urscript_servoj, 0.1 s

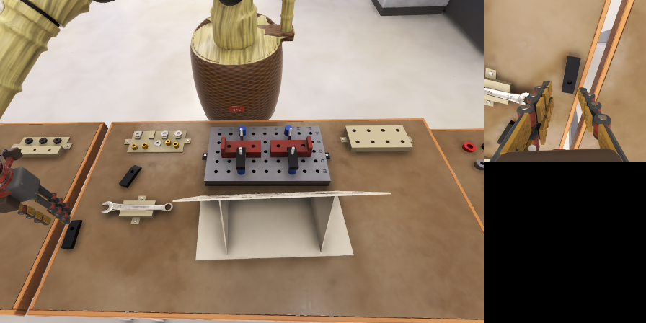R joints 34 57 15 44 0 64 -51, 695 -452 110, -2 1 -100, 30 -96 -1, 38. Torso joints 322. Base. Camera 958 61 709, -59 -4 -81, -2 100 -4
servoj([0.5967, 0.9954, 0.2691, 0.7739, -0.0057, 1.1152, -0.8946])
rq_move(181)
set_torso([0.322])
set_base([0.000, 0.000, 0.0000])

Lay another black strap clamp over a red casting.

servoj([0.6045, 1.0726, 0.2628, 0.7239, -0.0065, 1.0773, -0.7342])
set_base([0.000, 0.000, -0.0001])
